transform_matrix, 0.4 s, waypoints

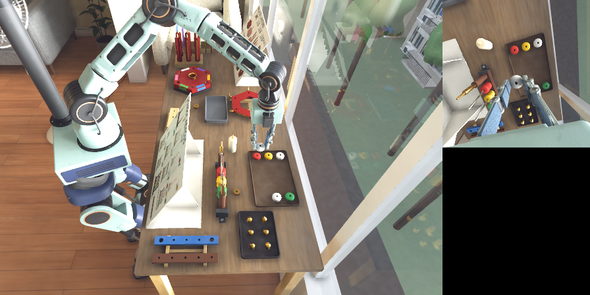R 544 -211 187, 1 0 -100, 93 -36 1, 33. Base. Camera 140 -758 921, 27 60 -75, 92 -39 2
matrix: 0.365 0.931 0.009 0.544 0.931 -0.365 -0.002 -0.211 0.001 0.009 -1.000 0.187; gripper: 0.033
base: 0.000 0.000 0.000

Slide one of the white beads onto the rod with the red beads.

matrix: 0.365 0.931 0.001 0.401 0.931 -0.365 0.003 -0.194 0.004 0.000 -1.000 0.226; gripper: 0.027
